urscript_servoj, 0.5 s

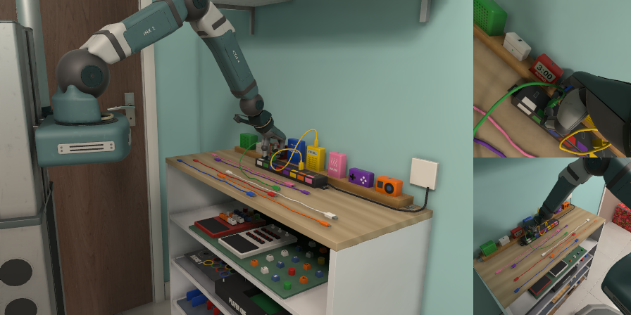R joints -21 52 96 -6 4, 643 243 32, 1 5 -100, 95 30 3, 10, tips 18 29 107, 18 63 108, 7 45 64. Torso joints 712. Base. Camera 90 -1000 376, 31 92 -24, 95 -32 1
servoj([-0.3670, 0.9052, 1.6718, -0.1082, 0.0764])
rq_move(230)
set_thumb([0.018, 0.029, 0.107])
set_index([0.018, 0.063, 0.108])
set_middle([0.007, 0.045, 0.064])
set_torso([0.712])
set_base([0.000, 0.000, 0.0000])

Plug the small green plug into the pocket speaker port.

servoj([-0.3667, 0.8866, 1.6787, -0.0969, 0.0760])
rq_move(233)
set_thumb([0.018, 0.030, 0.107])
set_middle([0.007, 0.044, 0.073])
set_base([0.000, 0.000, 0.0004])
